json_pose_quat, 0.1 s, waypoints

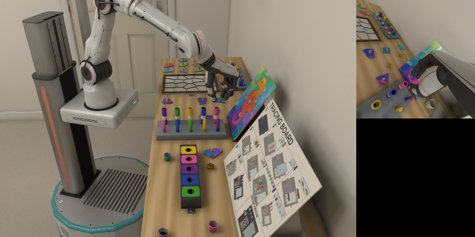R 656 -51 160, 1 3 -100, 68 73 3, 29, tips 22 41 176, 34 90 178, 9 91 178, -14 57 94, -30 55 85. Base. Camera 833 -1225 766, -25 82 -52, 96 28 -2
{"arm": {"position": [0.656, -0.051, 0.160], "rotation": [0.002, 0.367, 0.930, 0.015], "gripper": 0.029, "thumb": [0.022, 0.041, 0.176], "index": [0.034, 0.090, 0.178], "middle": [0.009, 0.091, 0.178], "ring": [-0.014, 0.057, 0.094], "little": [-0.030, 0.055, 0.085]}, "base": [0.000, 0.000, 0.000]}

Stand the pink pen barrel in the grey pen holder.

{"arm": {"position": [0.656, -0.051, 0.152], "rotation": [0.006, 0.369, 0.929, 0.020], "gripper": 0.019, "thumb": [0.021, 0.041, 0.176], "index": [0.034, 0.091, 0.178], "middle": [0.009, 0.092, 0.178], "ring": [-0.014, 0.057, 0.093], "little": [-0.030, 0.056, 0.085]}}
